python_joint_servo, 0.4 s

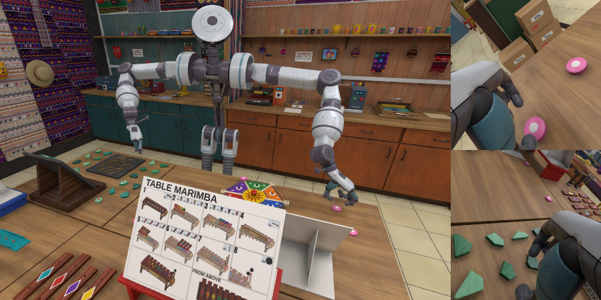R joints 16 88 -42 128 64 -27 3, 422 -350 916, 1 0 -100, 74 67 0, 31, tips 24 22 136, 24 94 137, 9 54 93. L joints 21 90 -52 93 41 -56 113, 419 816 843, -1 1 -100, -18 -98 -1, 32, tips 24 -22 136, 24 -94 138, 8 -54 93. Torso joints 561. Base. Camera 1439 609 1536, -85 -32 -43, -35 94 1
right.servo_j([0.285, 1.544, -0.730, 2.225, 1.114, -0.479, 0.052])
right.gripper.move(0.031)
right.move_thumb(0.024, 0.022, 0.136)
right.move_index(0.024, 0.094, 0.137)
right.move_middle(0.009, 0.054, 0.093)
left.servo_j([0.371, 1.565, -0.914, 1.618, 0.707, -0.985, 1.966])
left.gripper.move(0.032)
left.move_thumb(0.024, -0.022, 0.136)
left.move_index(0.024, -0.094, 0.138)
left.move_middle(0.008, -0.054, 0.093)
torso.move(0.561)
base.move(0.000, 0.000, 0.000)

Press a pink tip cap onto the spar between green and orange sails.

right.move_index(0.024, 0.093, 0.137)
right.move_middle(0.009, 0.055, 0.093)
left.servo_j([0.364, 1.549, -0.918, 1.607, 0.688, -0.979, 1.978])
left.move_index(0.023, -0.094, 0.138)
